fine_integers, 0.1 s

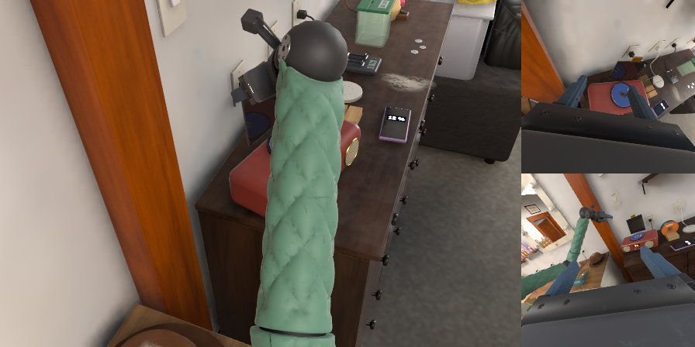R 576 -172 1204, 52 85 -7, 81 -52 -26, 110. L 955 436 1156, 78 8 -62, 20 -97 12, 74. Camera 289 684 1594, 70 -25 -67, -38 -92 -4
57605,-17153,120433,-17144,-6812,-13709,11000,95503,43577,115597,27799,3601,13614,7400

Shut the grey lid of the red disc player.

57584,-17204,120433,-17127,-6818,-13720,11000,99760,41040,114463,28559,4897,12685,7400
